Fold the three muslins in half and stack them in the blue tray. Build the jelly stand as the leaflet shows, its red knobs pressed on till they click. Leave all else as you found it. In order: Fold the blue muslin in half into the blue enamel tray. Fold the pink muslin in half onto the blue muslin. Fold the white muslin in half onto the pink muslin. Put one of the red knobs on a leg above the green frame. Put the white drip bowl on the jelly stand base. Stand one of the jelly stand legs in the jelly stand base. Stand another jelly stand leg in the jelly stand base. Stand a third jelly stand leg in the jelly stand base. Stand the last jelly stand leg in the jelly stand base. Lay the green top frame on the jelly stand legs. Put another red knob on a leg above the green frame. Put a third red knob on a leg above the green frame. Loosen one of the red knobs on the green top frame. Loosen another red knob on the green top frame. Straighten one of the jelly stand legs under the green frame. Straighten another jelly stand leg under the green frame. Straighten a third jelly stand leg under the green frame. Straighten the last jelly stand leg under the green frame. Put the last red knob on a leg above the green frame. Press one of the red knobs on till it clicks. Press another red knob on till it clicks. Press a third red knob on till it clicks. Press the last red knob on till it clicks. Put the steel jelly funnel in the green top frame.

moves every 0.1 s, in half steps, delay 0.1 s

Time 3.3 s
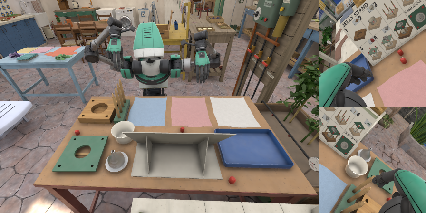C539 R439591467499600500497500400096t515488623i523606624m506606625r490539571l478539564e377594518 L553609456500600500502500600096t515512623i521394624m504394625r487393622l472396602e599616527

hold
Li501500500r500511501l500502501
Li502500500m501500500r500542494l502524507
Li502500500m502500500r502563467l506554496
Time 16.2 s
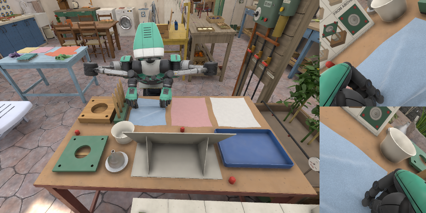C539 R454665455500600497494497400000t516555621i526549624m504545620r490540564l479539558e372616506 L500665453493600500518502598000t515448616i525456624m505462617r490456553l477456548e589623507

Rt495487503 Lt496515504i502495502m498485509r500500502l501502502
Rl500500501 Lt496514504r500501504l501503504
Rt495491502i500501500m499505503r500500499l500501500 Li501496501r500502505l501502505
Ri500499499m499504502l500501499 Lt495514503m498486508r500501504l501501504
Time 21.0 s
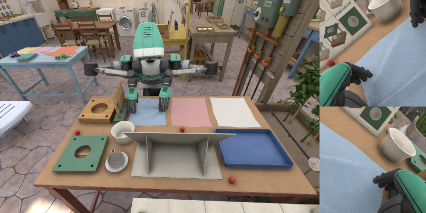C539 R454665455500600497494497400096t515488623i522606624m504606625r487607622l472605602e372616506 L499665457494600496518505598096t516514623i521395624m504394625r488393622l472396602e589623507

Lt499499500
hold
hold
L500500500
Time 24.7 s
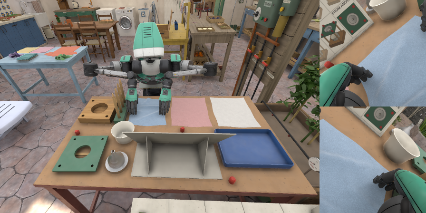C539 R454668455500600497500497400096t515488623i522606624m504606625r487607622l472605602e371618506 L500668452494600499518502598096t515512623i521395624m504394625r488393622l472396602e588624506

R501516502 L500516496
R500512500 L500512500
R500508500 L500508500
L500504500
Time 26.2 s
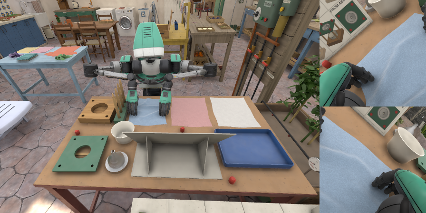C539 R454670455500600497502497400085t515496623i521594626m504599625r487595622l473597606e371619506 L500670451494600498518503598081t515502624i521407626m504404625r488405622l472404606e588625506

Rt501500501i500489500m500488500r500489500l500492503 Li500512500m500512500r500512500l501513503
Rt501497500i500489500m500488500r500489500l500491502 Lt500502500i500512500m500512500r500512500l501515501
Rt501496500i500489500m500488500r500488500l500489501 Li500512500m500512500r500512500l500511500
Ri500488500m500488500r500488500l500488500 Li500512500m500499500r500511500l499509499
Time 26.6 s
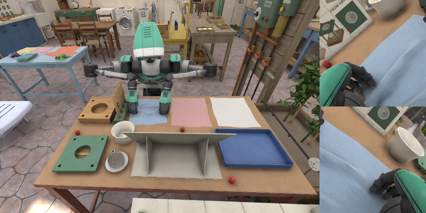C539 R454670455500600498501498400074t514495625i521581626m504586625r488583622l473588609e371619506 L500670451494600498518503598073t515505624i521419625m504413625r488419622l473418610e588625505

Ri500494500m500488500r500495500l500489500 Lt501476501i500508499m500504500r500499500l500499500
Rt501498500i500498500m500496500r500496500 Lt502454495i500515496m500510498r500497500l500498500
Rt501521502i500488497m500497498r500497500l500495500 Lt504438486i500521492m500516497
Rt502543498i499478493m500492497r500496500 Lt505444483i500520493m500515497r500503500l500503500
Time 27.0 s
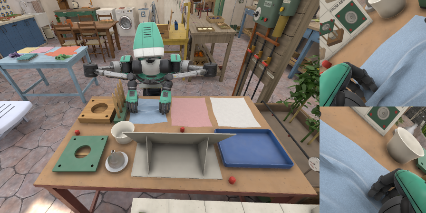C539 R454670455500600498501498400062t514496625i521572626m504574626r488572622l473574609e371619506 L500670452494600499518502598038t515483625i521437623m504423624r488424622l472422609e588625506

Rt504559491i499473490m500488496 Lt505465481i499522492m500520496r500509500l500509500
Rt505556489m500490497r500498500l500498500 Lt503480489i499519495m500516498r500514500l500514500
Rt506545484i500489497m500490498r500496500l500496500 Lt502486493i498518496m500510499r500516500l500516500
Rt504527483i499480497m500480498r500491500l500490500 Lt501489495i498516496m500507500r500514500l500514500
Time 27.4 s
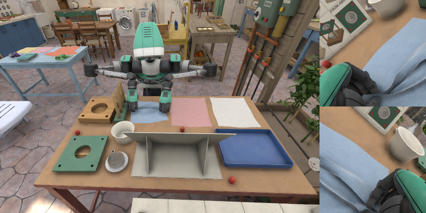C539 R454670456500600498502498400004t515536624i520547617m504563621r488568622l472571609e371619506 L500670451494600498518503598001t517459620i522444623m504441622r488435622l472433609e588625506

Rt503519489i499484499m500484499r500486500l500486500 Lt501494498i498512498m500505501r500511500l500510500
Rt503517492i499488498m501488500r500484500l500484500 Lt500499500i499509499m500503501r500507500l501507500
Rt505515495i499494498m501491500r500487499l501487500 Lt500501501i499507499r500505499l501505500
Rt504508498i500499500m501493500 Lt500501501i500506499m500502500r500504499l500504500
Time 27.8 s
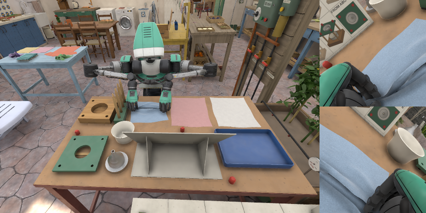C539 R454670455500600497501497400001t511530623i520540622m504551623r487555622l472557610e371619506 L500670451494600498518504598002t515463622i521448624m504444624r488448622l472446610e588625506

Rt504505499i500502501m500494500 Lt500500501i500504500r500503500l500503500
Rt503503500i499503502m500496500 Lt500500501i500503500r500503500l500502500
Rt503502500
Rt503501500i500502501 Lm500502501
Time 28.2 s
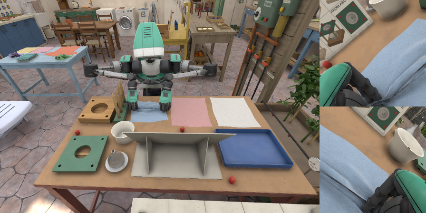C539 R454670455500600497502497400000t513530623i521543623m504547625r487547621l473549610e371619506 L500670451494600498518504598006t515469624i521451625m504445624r488453622l472450610e589625506

Rt502500500m500498500
Rt502499500i500502501m500499500
L500508500504500499500t500503500i500494501m500494501r499491502l498493502
Ri500503501 L499508496506500498500t500514501i501477503m500480502r498475503l497477503
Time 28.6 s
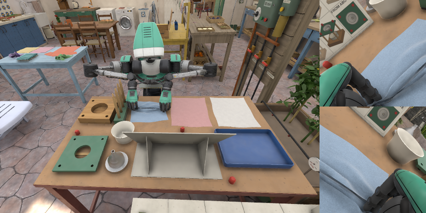C539 R454670455500600497502497400001t514529624i521543623m504547625r487547621l473549610e371619506 L500669451494600498518504598005t515469624i521451625m504446625r488453621l472450610e588625505

Rt501499500 L500506494t500522500i500469502m500474501r499465501l499468501
L500506494t500523500i500467499m500471500r500475499l502471497
L501506491t500515499i499467495m500476498r502488498
L500506489t500505500i499473494m500483498r501492498l502492498e497496497
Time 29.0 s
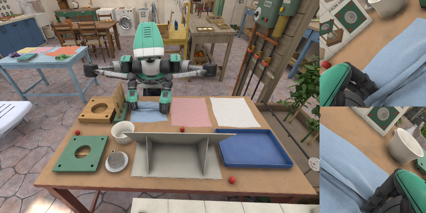C539 R454670455500600497502497400002t515528624i520543623m504547625r487547621l473549610e371619506 L499670450494600499518502598046t515488625i521431627m504423626r486421623l470419611e588625505

L500504489t500501500i500486496m500488499e497492499
L499504492i501501501
L499504492t500495500i501508503m500498501r501500500
L499504492t500484500i500513503m500505502r500503500l500503500
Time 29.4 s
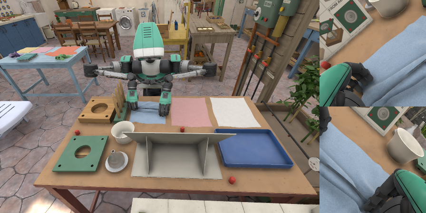C539 R454670455500600497502497400002t515528624i520543623m504547625r487547621l473549610e371619506 L499670448495600500518501598075t515497624i521408623m504406624r487413621l472412610e587624504

L498504490t501469497i499517501m500510501l500503500
L500504489t503457491i499522498m500513500r500503500l500502499
L501506491t502469492m500513499r500506500l500503498
L500504494t501489497i500510498m500514499r500511500l499507498
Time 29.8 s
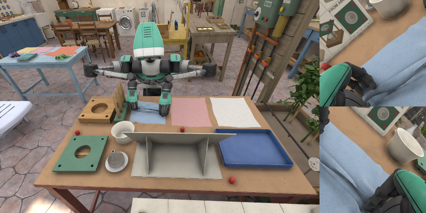C539 R454670455500600497502497400002t515528624i520543623m504547625r487547621l473549610e371619506 L499670447495600500518501598033t516469622i520427625m504413625r487416621l473418611e586624504

L499504496t499507503i501503500m500510500r500512500l499510498
L500504496t499511505i501500501r500510500l499508499
L500504494t499510504r500507500l500506500
L500504494t499507502i500498501
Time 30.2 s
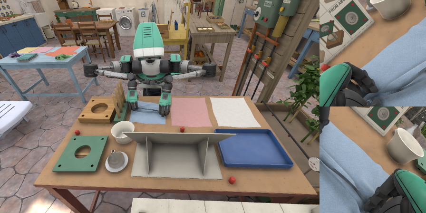C539 R454670455500600497502497400002t515528624i520543623m504547625r487547621l473549610e371619506 L499670445495600499518502598018t516462621i521436624m504423624r488429622l472427609e586624503

L500504496t499505502r500503500l500503500
Rt500500501 Lm500501501
L499502498t500504501i500499501
L500504500m500501501r500501500l500501500
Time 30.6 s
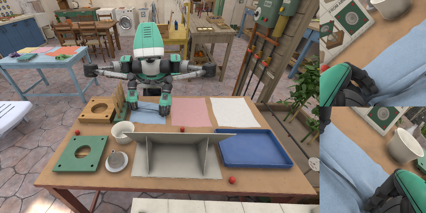C539 R454670455500600497502497400002t515528624i520544623m504547625r487547621l473549610e371619506 L499670444495600499518502598023t516468623i521434625m504427624r488434622l472432609e586624503

L500504500r500501500
Ll501501500
hold
R499508503t500498500i501504502m500501501r500502501l499502500 Lt499502501
R499504503t500495500i501514504m500512502r499511502l497511501 L501500502t499506501i500496500m499498501r500495500l500495500
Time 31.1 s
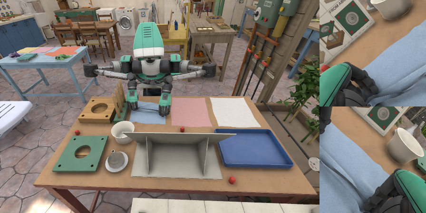C539 R454670455500600497502497400002t515528624i521545624m504547625r487547621l473549610e371619506 L499670444495600499518502598025t516471624i521433625m505428625r488435622l473433609e586624503

R499500503t500491500i501524503m500521501r499521502l498523501 L501498502t499510501i500492500m499496501r500490500l500490500
Rt500489501i500528501m500523501r500522500l500524500 L500498500t500511500i500491500r500489500l500489500
R499498498t500492500i500526498m500519499r501514499 L500498500t500509500m500496500
Ri499519497m500513499r501510499l502509499 Lt500504500
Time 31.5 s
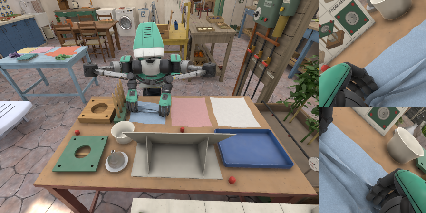C539 R454670455500600498501498400037t515519624i521573625m504570625r487570622l471574610e371619506 L499669444495600500518501598042t515482624i521424625m504425625r487424622l473422609e586624503

Ri499512498m500507500r500506499l501505499
Ri500501500m500502500
Ri500495501 Lm500501500
Rt500503500i500499502l500499500 L500500500
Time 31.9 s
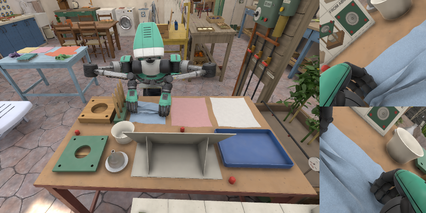C539 R454669455500600498501498400047t515517624i521581624m504577625r487576621l472579609e371619506 L499669444495600500518501598045t515483624i521424625m504423625r487423622l473421609e586624503

Rt500511499i500498501m500498500r500498500l500497500
R500498500t501519497i500494500m500496500 L500498500
R500494500t500497500i500497500m500500501r500501500l500501500 L500494500
R500488500 L500488500
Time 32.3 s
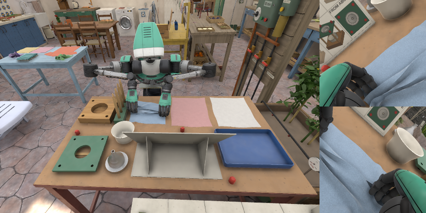C539 R454669455500600498501498400030t516529623i521575625m504574625r487575621l472577609e371618506 L499669444495600500518501598044t515483624i521424625m504424625r487423622l473421609e586624503

R501480502m500502500 L500480500
R499472503 L500472500
R498474501 L500472500
R500484500
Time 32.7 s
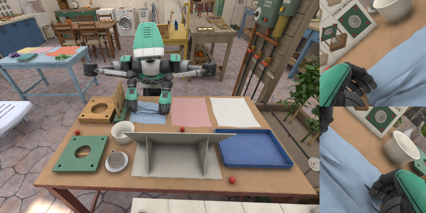C539 R454665455500600497501497400043t515518624i521577625m504576625r487577621l472579609e371617507 L499665444495600500518501598044t515483624i521424625m504424625r487423622l473421609e585623503

hold
hold
hold
L499498503
R499488503 L499488503e499506498
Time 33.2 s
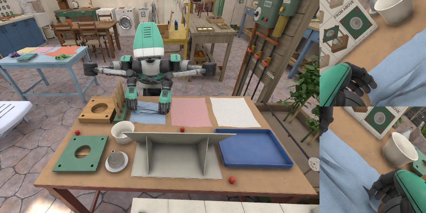C539 R454664455500600498501498400043t515518624i521577625m504576625r487577621l472579609e371617507 L499664444495600500518501598044t515483624i521424625m504424625r487423622l473421609e585622503

R499470503498500501500e500500500 L499470503498500501500e497512499
R499452503e501492502 L501450504e494506502
R500442504e504484505 L501440504497500499500e491498504
R501442504e505474509 L501442504e486494503
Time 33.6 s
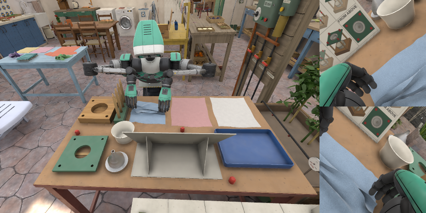C539 R454656455500600497501497400044t515518624i521577625m504576625r487577621l472579609e371615507 L499656444494600499518502598044t515483624i521423625m504424625r487423622l473421609e584623503

R500448500500500500500e506468510 L500448500e488484507
R499456498e504466511 L499454498e488480509
R500462500e504468511 L500462500e488482509
R500464500e504470511 L500464500e488484509
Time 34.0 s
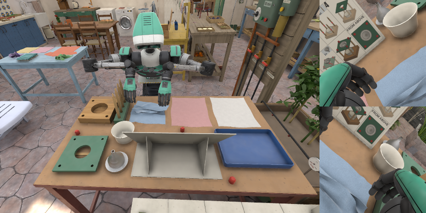C539 R454646456500600497501497400044t515518624i521577625m504576625r487577621l472579609e372608510 L499645445495600499518502598044t515483624i521423625m504424625r487423622l473421609e582620504

R500466500e506472510 L499466498e487488509
R499470498e506476510 L499470498e485494510
R499478498502500499500e506480510 L499480498502500499500e483500513
R499494498e504496505 L499496498e484516508
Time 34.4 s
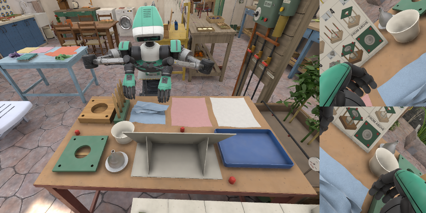C539 R454639455500600497501497400044t515518624i521577625m504576625r487577621l472579609e373603512 L499638444495600499518502598044t515483624i521423625m504424625r487423622l473421609e579618506

Re503506501 Le490518502
hold
R501498497
hold
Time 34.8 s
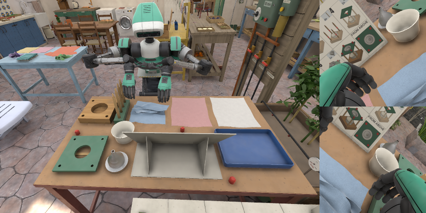C539 R454639455500600498501498400044t515518624i521577625m504576625r487577621l472579609e374604512 L499639444495600500518501598044t515483624i521423625m504424625r487423622l473421609e577621507

hold
R503506518500504500500 L505506518500504500500
R506518532500510500500 L510520532500510500500
R510534548501516502500 L518536547500516500500
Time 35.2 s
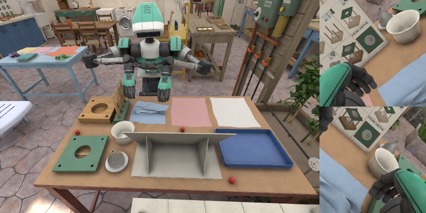C539 R454640457500600498500498400044t515518624i521577625m504576625r487577621l472579609e374604512 L499640446495600500520501598044t515483624i521423625m504424625r487423622l473421609e580621509

R511546558501520502500 L521548554499520498500
R509556557501522502500 L518556553499522498500
R506562549500520500500 L515562544499520498500
R502568540500512500500 L510568531500512500500
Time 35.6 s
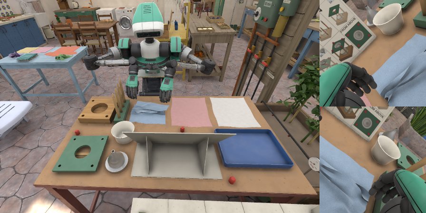C539 R456650467499600497486497401044t515518624i521577625m504576625r487577621l472579609e376608510 L503650456496600499533502594044t515483624i521423625m504424625r487423622l473421609e588625518

R500568532 L509570522
R498560522 L505560513
R497546514 L503544507
R498526507 L501524504
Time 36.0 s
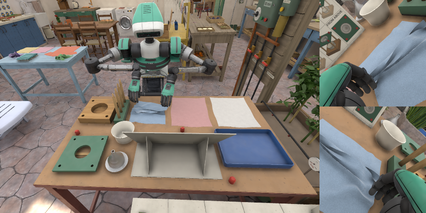C539 R456663473499600497482497402044t515518624i521577625m504576625r487577621l472579609e375614511 L505663460496600500536502593044t515483624i521423625m504424625r487423622l473421609e591628523

R499508503
hold
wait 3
L499498498
hold
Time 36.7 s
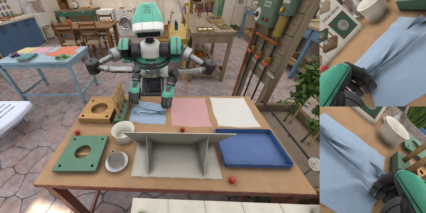C539 R456665474499600497482497402044t515518624i521577625m504576625r487577621l472579609e375614511 L505665460496600500536502593044t515483624i521423625m504424625r487423622l473421609e591629524

R500498500
hold
hold
R498510501 L499508503
R498520501 L499518503
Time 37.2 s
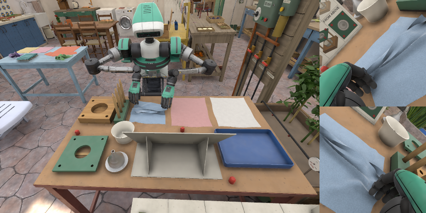C539 R456666474499600497482497402044t515518624i521577625m504576625r487577621l472579609e375614511 L505665460496600500536502593044t515483624i521423625m504424625r487423622l473421609e591629524

R499522503 L501522502
R501516502 L500518500
R503510501 L500512500
R500506500 L500506500
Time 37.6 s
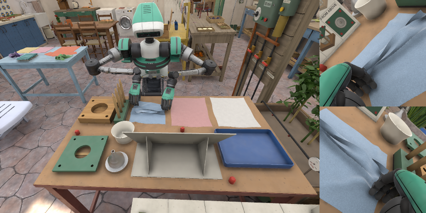C539 R456669474499600497482497402044t515518624i521577625m504576625r487577621l472579609e375616511 L505669460496600500536502593044t515483624i521423625m504424625r487423622l473421609e591630524

R500502500 L500502500
R500502500
Rt500500501
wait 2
Rt501499500 Lm500499500
